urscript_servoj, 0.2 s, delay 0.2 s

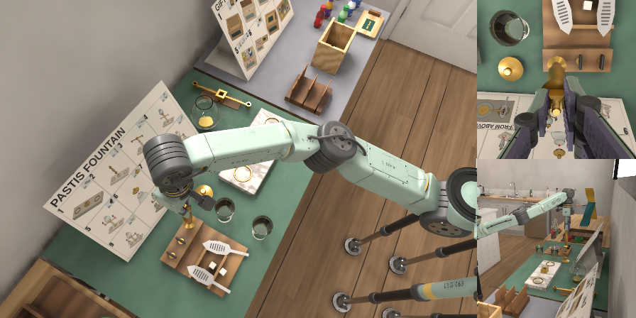R joints 3 110 -80 43 -83 111 -128, 834 222 228, 0 0 -100, 16 99 0, 14. Torso joints 617. Base. Camera 665 407 961, 11 -42 -90, -94 -34 4
servoj([0.0497, 1.9132, -1.3996, 0.7513, -1.4543, 1.9305, -2.2302])
rq_move(226)
set_torso([0.617])
set_base([0.000, 0.000, 0.0000])

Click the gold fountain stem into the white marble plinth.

servoj([0.1094, 1.9166, -1.3847, 0.8136, -1.4382, 1.9355, -2.1379])
rq_move(254)
